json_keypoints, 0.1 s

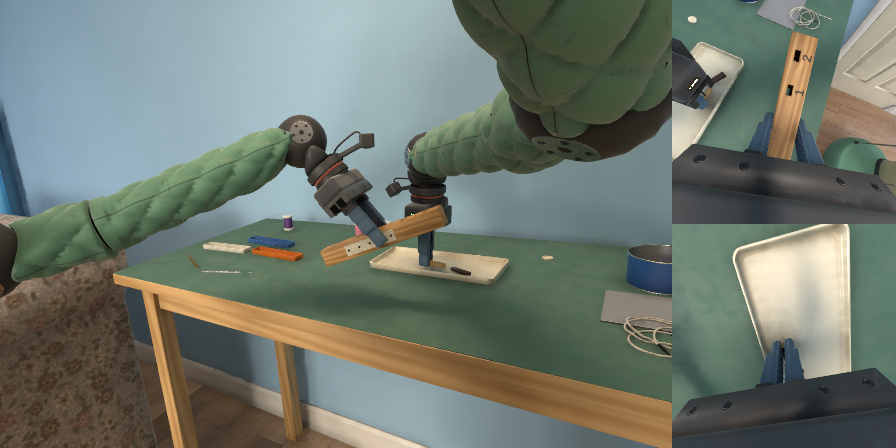R 962 32 25, 0 6 -100, 100 0 0, 5. L 788 32 124, 11 -63 -77, -98 -18 0, 30. Camera 165 -311 328, 80 55 -24, 55 -83 -9
{"right": {"points": [961.7, 24.4, 144.9, 949.5, 32.0, 25.2, 974.3, 31.9, 25.2]}, "left": {"points": [774.1, 107.8, 216.3, 763.1, 27.5, 124.4, 811.9, 36.2, 124.3]}}

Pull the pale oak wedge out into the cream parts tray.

{"right": {"points": [960.7, 25.7, 136.8, 950.6, 33.1, 17.0, 970.7, 33.0, 17.0]}, "left": {"points": [774.0, 107.9, 216.8, 777.5, 30.2, 124.9, 797.2, 33.8, 124.8]}}
